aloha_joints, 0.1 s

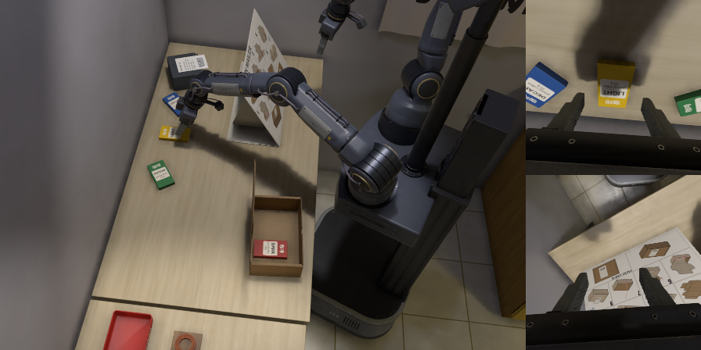R joints -31 6 -19 110 -22 63 21, 398 -200 318, 14 0 -99, 0 100 0, 70. L joints -16 80 -36 42 5 44 30, 743 170 72, 35 15 -92, -40 92 -1, 78. Torso joints 553. Base. Camera -21 1143 1485, 24 -53 -81, -88 -48 6
[-0.278, 1.393, -0.630, 0.728, 0.093, 0.777, 0.531, 0.71, -0.547, 0.104, -0.327, 1.917, -0.381, 1.094, 0.367, 0.63, 0.553, 0.000, 0.000, 0.000]

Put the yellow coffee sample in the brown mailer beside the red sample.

[-0.190, 1.460, -0.578, 0.603, 0.116, 0.803, 0.477, 0.71, -0.547, 0.104, -0.327, 1.917, -0.380, 1.094, 0.367, 0.63, 0.553, 0.000, 0.000, 0.000]
